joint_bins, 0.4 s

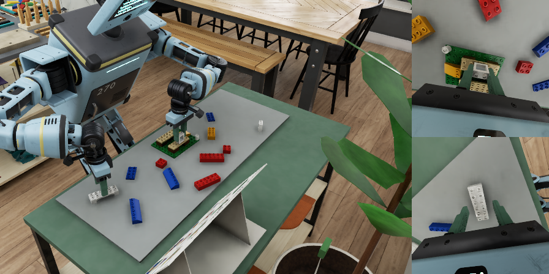R joints 123 75 -103 125 85 -82 -18, 401 -355 57, -1 -1 -100, -93 37 0, 55. L joints 105 16 -79 104 78 -100 84, 441 16 73, 0 0 -100, -4 -100 0, 31. Torso joints 365. Base. Camera 1175 -880 938, -45 66 -60, 81 59 4

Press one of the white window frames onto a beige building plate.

128 128 128 127 128 128 128 127 128 128 124 126 127 132 127 2 128 128 128 128
